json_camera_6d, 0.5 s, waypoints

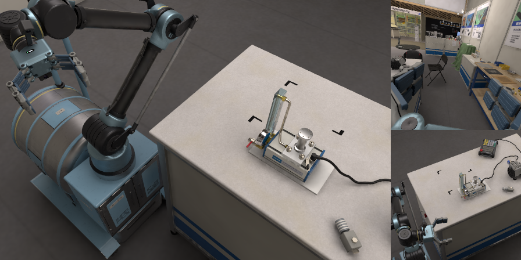R -302 -80 705, 60 68 -42, -80 51 -32, 120. Camera 899, 0 -63 -78
{"arm": {"position": [-0.302, -0.080, 0.705], "rotation": [0.000, -0.530, -0.848, -0.799, 0.510, -0.319], "gripper": 0.120}}

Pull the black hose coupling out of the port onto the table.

{"arm": {"position": [-0.190, -0.052, 0.717], "rotation": [0.505, -0.574, -0.645, -0.581, 0.326, -0.746], "gripper": 0.120}}
